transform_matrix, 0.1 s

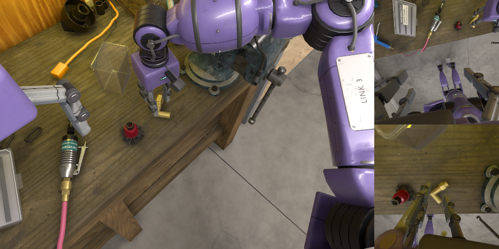R 625 -206 966, -1 0 -100, -24 -97 0, 38. L 478 101 1301, 0 0 -100, 0 -100 0, 128. Camera 294 60 1592, 30 -37 -88, -71 -70 5
right matrix: 0.970 -0.245 -0.009 0.625 -0.245 -0.970 0.000 -0.206 -0.009 0.003 -1.000 0.966; gripper: 0.038
left matrix: 1.000 0.000 0.000 0.478 0.000 -1.000 0.000 0.101 0.000 0.000 -1.000 1.301; gripper: 0.128

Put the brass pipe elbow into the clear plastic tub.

right matrix: 0.970 -0.245 -0.004 0.624 -0.245 -0.970 0.000 -0.207 -0.004 0.001 -1.000 0.961
